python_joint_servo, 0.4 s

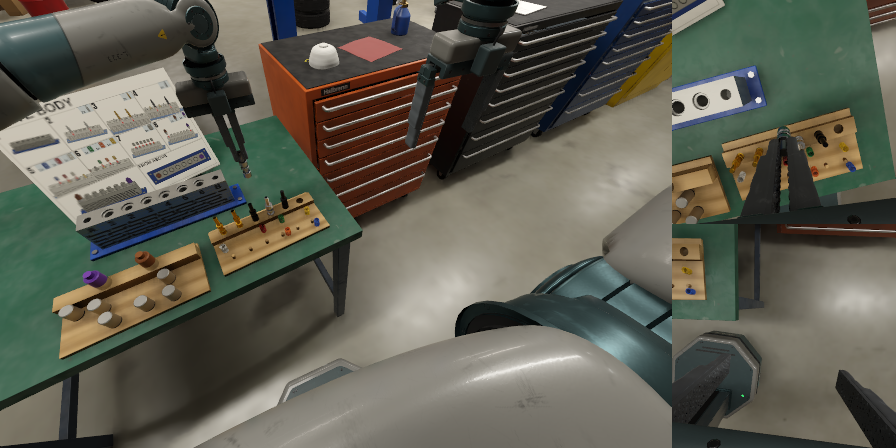R joints -16 127 20 121 -58 73 -142, 454 -397 287, 0 0 -100, 0 -100 0, 128. L joints 99 11 -92 77 -81 91 -114, 664 -9 199, 0 -1 -100, 0 -100 1, 8. Torso joints 686. Base. Camera 124 -31 582, 55 -23 -80, -39 -92 0
right.servo_j([-0.281, 2.219, 0.354, 2.105, -1.018, 1.274, -2.482])
right.gripper.move(0.128)
left.servo_j([1.727, 0.191, -1.608, 1.341, -1.421, 1.589, -1.992])
left.gripper.move(0.008)
torso.move(0.686)
base.move(0.000, 0.000, 0.000)

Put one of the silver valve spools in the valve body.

right.servo_j([-0.280, 2.219, 0.354, 2.106, -1.019, 1.274, -2.482])
left.servo_j([1.712, 0.352, -1.614, 1.323, -1.446, 1.604, -2.170])
left.gripper.move(0.000)
